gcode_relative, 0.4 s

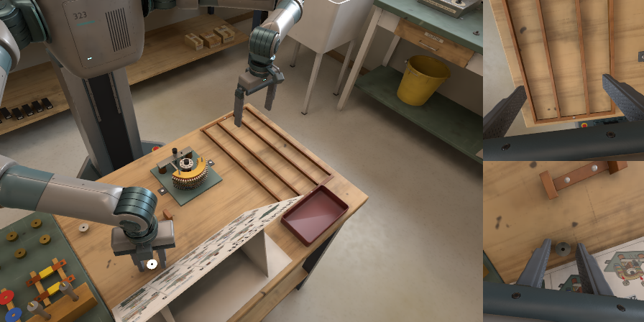R 713 -235 16, 0 0 -100, 50 87 0, 42. L 520 281 112, 0 0 -100, 0 -100 0, 128. Base. Camera 1067 -339 821, -44 48 -76, 66 75 9

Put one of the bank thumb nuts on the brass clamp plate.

T1 G91 G1 X0.5 Y-0.8 Z3.9 A0.0 B0.0 C0.0 S16.0
